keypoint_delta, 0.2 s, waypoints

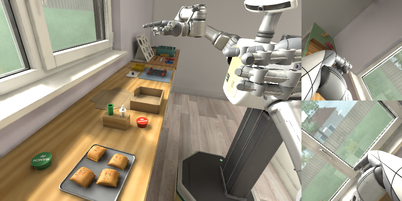R 21 43 775, -69 8 -72, -72 3 70, 73, tips 9 -10 133, 16 112 134, 6 47 81, -11 44 71. L 143 43 243, -96 7 26, 26 -1 96, 103, tips 9 10 133, 24 -113 135, 6 -106 135, -11 -110 132. Base. Camera 468, 4 48 88, 100 -7 0

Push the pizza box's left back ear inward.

R500500500503500497497500503t500500500i500500500m500499501r500500500 L500500500493500474507500526t500500500i493500500m500557458r499563468 B500500500
